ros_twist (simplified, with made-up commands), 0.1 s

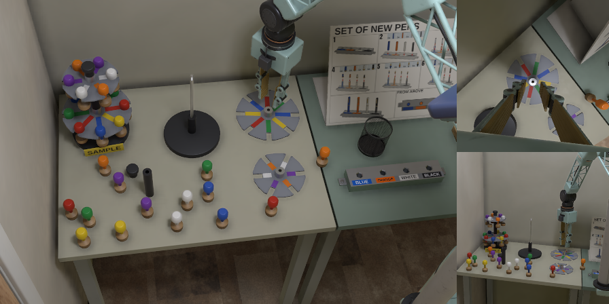R 720 394 874, 1 -2 -100, -75 -66 1, 41. Camera -424 761 2296, 55 -12 -82, -15 -99 5

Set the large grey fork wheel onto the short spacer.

twist: {linear: {x: 0.003, y: -0.003, z: -0.057}, angular: {x: 0.07, y: 0.04, z: -0.15}}
gripper: {position: 0.041}
